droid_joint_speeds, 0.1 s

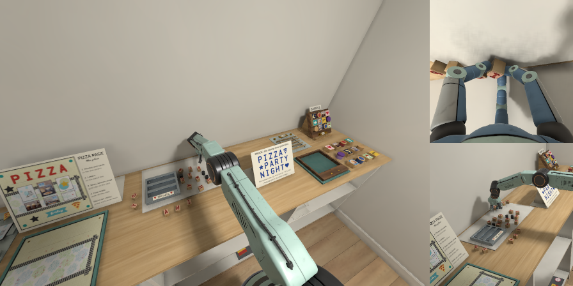R joints -3 75 33 -30 48 -12, 791 -54 30, 38 -35 -86, 82 55 14, 15, tips 0 -28 146, 7 5 147, -8 5 147. Torso joints 311. Base. Camera 49 177 736, 73 -30 -62, -38 -93 0

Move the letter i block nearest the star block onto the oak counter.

[0.00, -0.07, 0.06, 0.00, 0.01, -0.01, 1.00, 0.000, 0.000, 0.000, 0.000, 0.000, 0.000, 0.000, 0.000, 0.000, 0.000, 0.000, 0.000, 0.00]
